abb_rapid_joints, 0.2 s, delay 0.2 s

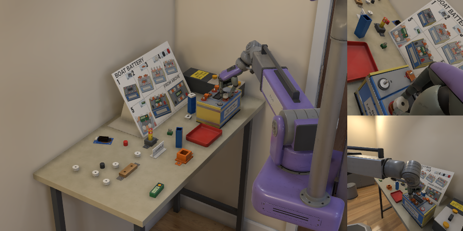R joints 58 89 157 37 -85 -86, 481 -479 133, 0 0 -100, 90 43 0, 0, tips 17 35 122, 16 69 123, 7 32 70, -8 28 64, -17 30 56. Torso joints 697. Base. Camera -220 1504 1245, 37 -78 -50, -90 -44 0
MoveAbsJ [58.1,88.9,157.3,36.9,-85.4,-85.7], vmax, fine, tool0;
g_MoveTo 0.4;
Set_thumb [16.6,35.0,121.8];
Set_index [15.7,68.7,123.0];
Set_middle [6.9,32.0,69.7];
Set_ring [-8.2,28.4,64.1];
Set_little [-17.2,30.5,56.5];
Set_torso [696.8];
Set_base [0.0,0.0,0.0];

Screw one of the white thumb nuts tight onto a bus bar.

MoveAbsJ [54.2,88.7,69.8,21.9,-57.7,-38.2], vmax, fine, tool0;
g_MoveTo 0.0;
Set_thumb [17.3,47.0,117.7];
Set_index [17.0,56.2,120.8];
Set_middle [6.8,32.0,69.5];
Set_ring [-8.7,28.6,62.4];
Set_little [-16.5,30.5,57.3];
